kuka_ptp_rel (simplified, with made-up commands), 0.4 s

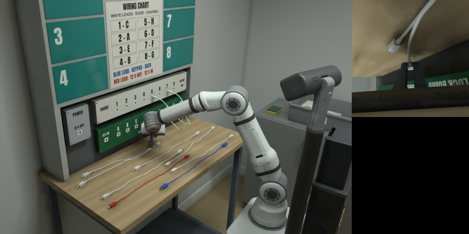R joints -17 23 96 -55 57 100, 666 28 39, 44 -59 -68, 80 60 0, 11. Torso joints 289. Base. Camera -236 1134 774, 52 -75 -41, -81 -58 2

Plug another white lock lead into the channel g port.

PTP_REL {A1 -3.41, A2 -4.09, A3 -5.37, A4 4.58, A5 2.38, A6 -12.02}
GRIP(0.0)
